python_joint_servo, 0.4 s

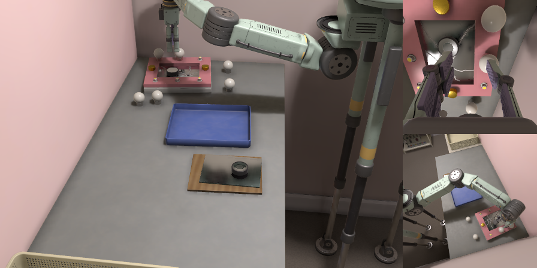R joints -12 106 88 72 -104 -97 -68, 776 -254 122, 0 0 -100, 12 -99 0, 52. Torso joints 581. Base. Camera 433 1373 860, 12 -81 -57, -99 -14 -2
arm.servo_j([-0.214, 1.845, 1.537, 1.254, -1.820, -1.690, -1.184])
arm.gripper.move(0.052)
torso.move(0.581)
base.move(0.000, 0.000, 0.000)

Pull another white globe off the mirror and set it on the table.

arm.servo_j([-0.134, 1.830, 1.535, 1.228, -1.804, -1.691, -1.237])
